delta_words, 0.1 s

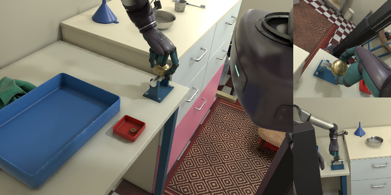R 87 490 809, 1 100 1, 84 0 -54, 49, tips 13 14 124, 24 78 125, 6 78 125, -10 43 56, -22 42 51. Camera 1373, 4 61 79, 100 -7 0

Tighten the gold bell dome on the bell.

R up 1 away 1 cw 25 close 15t503521496i499490499m500491498r500499500l501500500
